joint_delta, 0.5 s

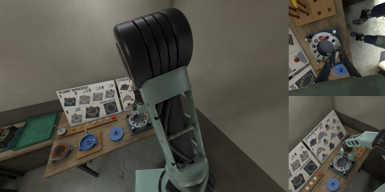R joints -47 24 -32 122 19 39 73, 406 133 115, 0 0 -100, -94 -33 0, 13. Torso joints 424. Base. Camera 4 131 695, 74 -4 -67, -5 -100 0

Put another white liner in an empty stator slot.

R503507504496505497497493 B500500500
